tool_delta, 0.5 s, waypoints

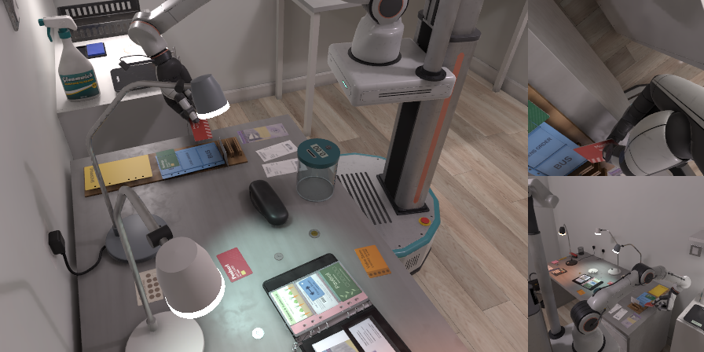R -218 747 1121, 62 45 -64, -11 86 50, 0, tips 21 57 176, 24 74 178, 9 63 90, -14 58 80, -31 59 73. Base. Camera 809, 0 66 75, 100 1 0

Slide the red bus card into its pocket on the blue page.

R503504506500503502500t501507498i501493498m500501499r499503498l500501500 B500500500
